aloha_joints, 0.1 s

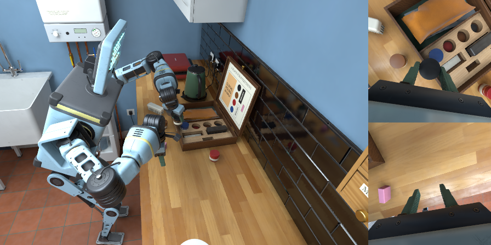R joints 135 55 -91 125 -81 92 -114, 427 -226 110, 13 0 -99, 8 -100 1, 50. L joints 141 14 -102 99 -84 98 -45, 496 75 118, 23 32 -92, 81 -58 0, 49. Torso joints 396. Base. Camera 482 -946 885, 4 79 -62, 100 -2 3
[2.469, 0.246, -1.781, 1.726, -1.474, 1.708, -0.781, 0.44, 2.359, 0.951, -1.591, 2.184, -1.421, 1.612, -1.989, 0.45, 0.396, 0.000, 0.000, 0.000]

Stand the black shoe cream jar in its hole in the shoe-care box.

[2.429, 0.286, -1.796, 1.607, -1.591, 1.625, -1.121, 0.35, 2.340, 0.800, -1.599, 2.213, -1.479, 1.576, -1.706, 0.44, 0.398, 0.000, 0.000, 0.000]
